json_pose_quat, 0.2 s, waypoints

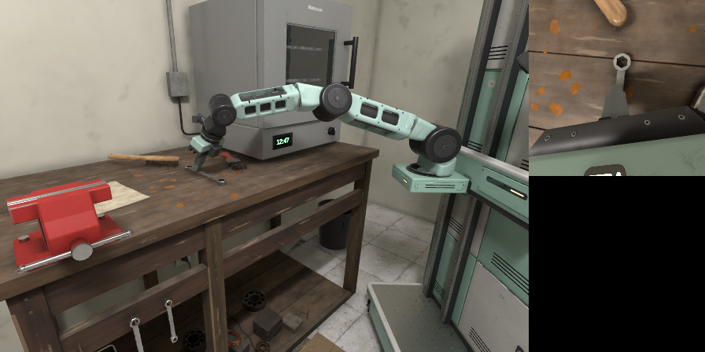R 1012 -49 800, 46 -23 -86, -44 -90 0, 0. Camera 748 852 1090, 4 -94 -33, -100 -4 0
{"arm": {"position": [1.012, -0.049, 0.800], "rotation": [0.062, 0.938, -0.217, 0.261], "gripper": 0.000}}

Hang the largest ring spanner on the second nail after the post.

{"arm": {"position": [0.996, -0.035, 0.812], "rotation": [0.063, 0.934, -0.251, 0.245], "gripper": 0.036}}
